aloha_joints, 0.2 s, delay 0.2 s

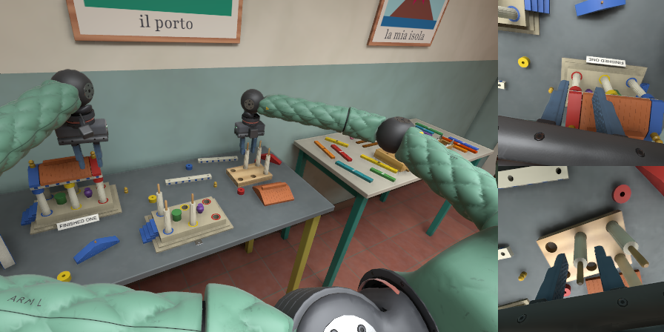R joints 92 6 -90 67 -88 91 -130, 901 153 105, -1 0 -100, 17 -98 0, 36. L joints 124 81 -113 100 96 -98 28, 666 660 211, 0 0 -100, -17 98 0, 32. Torso joints 469. Camera -58 411 651, 82 -23 -53, -21 -97 9
[2.159, 1.419, -1.978, 1.743, 1.676, -1.717, 0.489, 0.29, 1.604, 0.113, -1.568, 1.161, -1.542, 1.584, -2.268, 0.33, 0.469]

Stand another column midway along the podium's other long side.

[2.159, 1.419, -1.978, 1.743, 1.677, -1.717, 0.489, 0.29, 1.584, 0.115, -1.579, 1.168, -1.559, 1.559, -2.263, 0.33, 0.469]
